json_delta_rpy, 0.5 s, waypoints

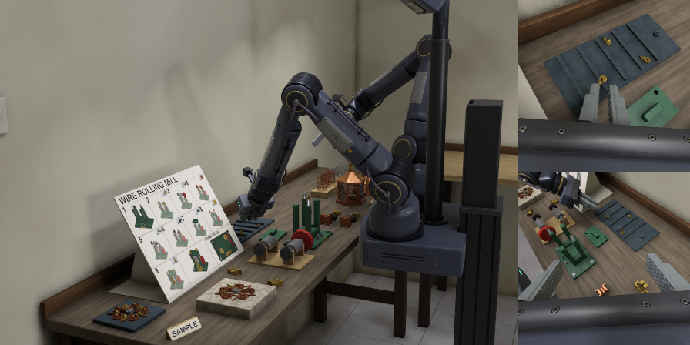R 364 -232 277, 45 65 -61, 78 -62 -9, 110. L 542 74 83, 51 -50 -70, -67 -74 4, 12. Camera -203 1873 670, 35 -91 -22, -93 -36 -2

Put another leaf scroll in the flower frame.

{"right": {"position": {"x": 0.2, "y": -0.1, "z": -0.1}, "rotation": {"roll": 0.0, "pitch": -0.1, "yaw": 0.0}}, "left": {"position": {"x": 32.6, "y": -33.5, "z": -45.8}, "rotation": {"roll": 1.3, "pitch": -1.6, "yaw": 0.1}}}
